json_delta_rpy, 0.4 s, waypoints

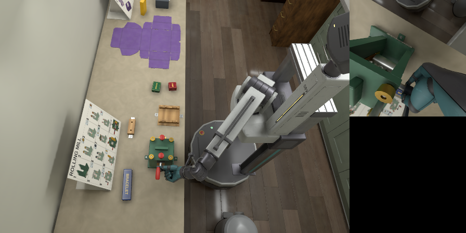R 577 368 116, 96 -24 -11, -10 6 -99, 1, tips 14 33 121, 16 67 123, 7 32 70, -8 29 64, -17 31 56. Base. Camera 592 716 1370, -7 -47 -88, -100 3 6

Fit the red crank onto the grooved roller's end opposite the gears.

{"arm": {"position": {"x": 0.2, "y": -4.4, "z": 0.8}, "grip": 0.00, "thumb": {"thumb_x": 6.0, "thumb_y": 31.6, "thumb_z": -16.8}, "index": {"index_x": 6.7, "index_y": -37.3, "index_z": -15.7}, "middle": {"middle_x": -0.1, "middle_y": 0.0, "middle_z": -0.1}, "ring": {"ring_x": 0.4, "ring_y": 0.4, "ring_z": -0.9}, "little": {"little_x": 1.4, "little_y": 0.1, "little_z": 0.8}}, "base": {"forward": -0.2, "left": -0.2, "turn_left": 0.0}}
